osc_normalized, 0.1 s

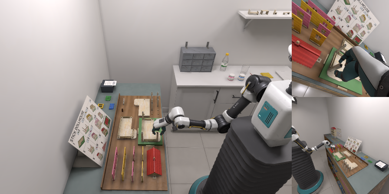R 535 -275 112, 5 -3 -100, 97 -24 6, 15, tips 15 25 124, 15 68 125, 6 43 69, -10 40 61, -22 40 56. Base. Camera 761 529 1119, -13 -76 -63, -99 17 0

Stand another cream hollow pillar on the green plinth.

[0.000, -0.004, 0.046, 0.000, 0.000, 0.000, 0.67, 0.000, 0.000, 0.000, 0.000, 0.000, 0.000, 0.000, 0.000, 0.000, 0.001, 0.000, 0.010, -0.001, 0.001, 0.008, 0.000, 0.000, 0.000]
